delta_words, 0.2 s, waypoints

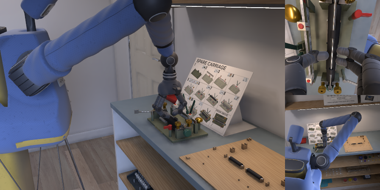R 103 532 1350, 0 100 0, -94 0 -35, 18, tips 0 -21 158, 15 20 160, -15 20 160. Base. Camera 597, -1 30 95, 100 5 0

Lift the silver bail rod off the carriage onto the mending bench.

R right 0 close 9t500505500i500495500m500495500 B500500500
